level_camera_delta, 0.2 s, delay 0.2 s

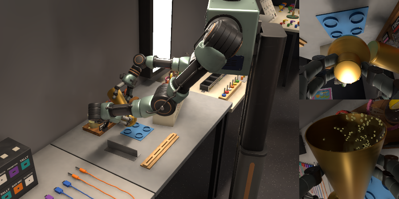R -162 833 1518, -48 74 -46, 52 67 53, 63, tips 0 -41 145, 12 40 146, -12 40 146. L -121 829 1326, 43 56 71, -77 -19 61, 30, tips 0 23 145, 12 -24 147, -12 -23 147. Base. Camera 970, 0 48 88, 100 0 0

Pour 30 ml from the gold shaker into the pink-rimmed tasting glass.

R504504506497503499485t500544483i500461488m500463490 L500499499500500500485t500461478i500533485m500534485 B500500500
